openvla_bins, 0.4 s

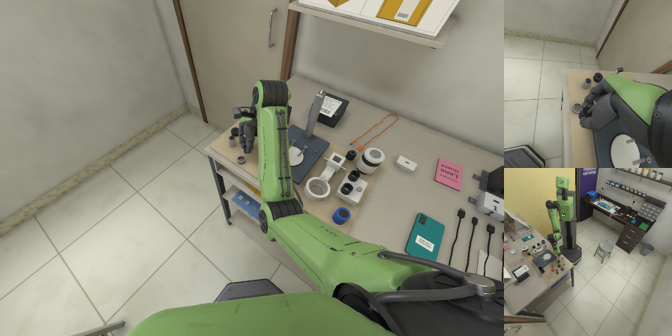R -15 -68 657, -6 80 59, -33 -58 75, 17, tips 15 31 124, 24 62 125, 6 64 125, -10 43 55. Base. Camera 603, 0 -58 -82

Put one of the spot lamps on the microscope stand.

128 128 128 128 128 128 6 128 128 128 128 128 128 128 128 128 128 128 128 128 128 95
